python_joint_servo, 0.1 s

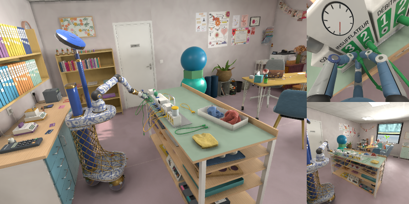R joints -39 64 9 78 -103 50 -76, 668 348 909, 86 -14 -50, -51 -41 -76, 10, tips 0 -10 144, 11 7 145, -13 9 145. Torso joints 585. Base. Camera 297 -1755 1660, 19 91 -36, 97 -24 -8
arm.servo_j([-0.675, 1.116, 0.153, 1.354, -1.794, 0.864, -1.325])
arm.gripper.move(0.010)
arm.move_thumb(0.000, -0.010, 0.144)
arm.move_index(0.011, 0.007, 0.145)
arm.move_middle(-0.013, 0.009, 0.145)
torso.move(0.585)
base.move(0.000, 0.000, 0.000)

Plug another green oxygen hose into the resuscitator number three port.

arm.servo_j([-0.670, 1.121, 0.152, 1.344, -1.795, 0.857, -1.329])
arm.gripper.move(0.000)
arm.move_thumb(0.001, -0.002, 0.140)
arm.move_index(-0.003, 0.000, 0.137)
arm.move_middle(0.000, 0.001, 0.137)
